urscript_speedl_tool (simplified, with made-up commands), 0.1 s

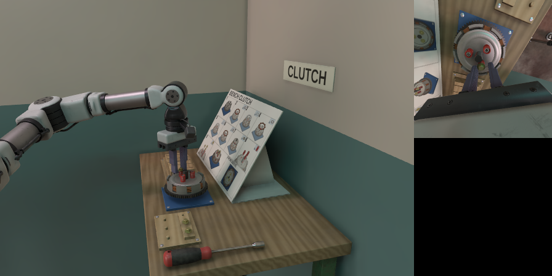R -92 373 862, 1 100 1, -72 1 -69, 24. Base. Camera 464, -1 31 95, 100 2 0

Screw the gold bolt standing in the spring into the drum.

speedl(in_tool([0.007, -0.062, 0.000, 0.00, 0.00, 0.00]), a=5)
rq_move(206)
set_base([0.000, 0.000, 0.00])
